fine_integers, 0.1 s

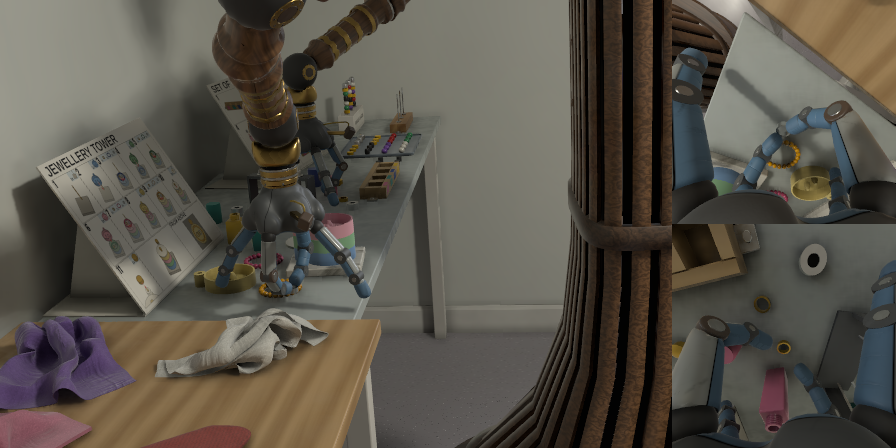R 535 -409 24, 0 0 -100, 87 49 0, 49, tips 0 -34 164, 144 0 160, 0 34 164, -145 0 159. L 473 216 30, 0 0 -100, 27 96 0, 14, tips 0 17 163, 129 0 170, 0 -16 163, -130 0 169. Base. Camera 173 1620 566, 14 -95 -29, -99 -12 -9
53485,-40905,2368,-15810,-27141,-41,4895,0,-3428,16406,14354,6,15982,32,3427,16404,-14470,3,15882,47326,21584,3043,4274,31087,34,1433,0,1747,16253,12899,-19,16961,42,-1646,16272,-12984,-5,16887,0,0,0

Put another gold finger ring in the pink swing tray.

53492,-40931,2353,-15810,-27139,-43,4933,0,-3433,16398,14645,6,15705,31,3459,16421,-14612,74,15751,44660,18397,6368,518,31388,29,24,0,1538,16060,12313,-20,17353,5,-1278,15936,-12546,-6,17183,6,1,-2
